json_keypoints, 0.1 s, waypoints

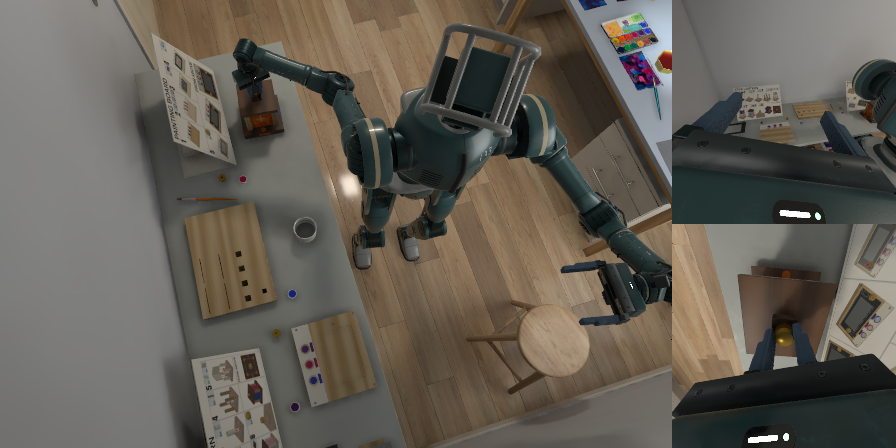R -386 -498 181, 0 0 -100, 33 -94 0, 25. L 503 141 577, -9 -99 -7, -97 11 -24, 110. Base. Camera 561 -428 1571, -29 8 -95, 18 98 3
{"right": {"points": [-385.0, -498.6, 301.0, -393.0, -477.1, 181.1, -378.0, -519.8, 181.0]}, "left": {"points": [514.5, 259.8, 585.6, 440.5, 147.6, 561.9, 565.9, 133.5, 592.8]}, "base": [0.0, 0.0, 0.000]}

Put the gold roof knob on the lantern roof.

{"right": {"points": [-384.8, -498.3, 299.0, -392.0, -480.3, 179.0, -379.0, -517.3, 179.1]}, "left": {"points": [514.2, 258.8, 585.8, 440.2, 146.7, 562.0, 565.6, 132.6, 593.0]}, "base": [0.0, 0.1, 0.000]}
